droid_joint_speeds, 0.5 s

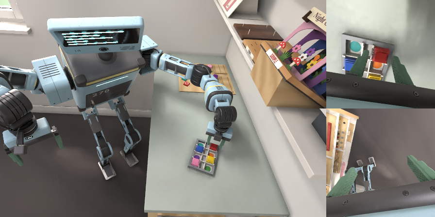R joints 12 130 34 98 128 -90 28, 466 -372 270, 0 0 -100, 0 -100 0, 110. L joints 120 35 -82 63 -95 94 -27, 655 300 51, 1 0 -100, 82 58 1, 50. Torso joints 321. Base. Camera 982 -276 856, -57 43 -70, 56 83 5

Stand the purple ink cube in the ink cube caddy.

[0.00, 0.00, 0.00, 0.00, 0.00, 0.00, 0.00, 0.00, 0.04, 0.68, 0.01, 0.73, 0.11, 0.07, 0.02, 0.55, -0.001, 0.000, 0.000, 0.000]
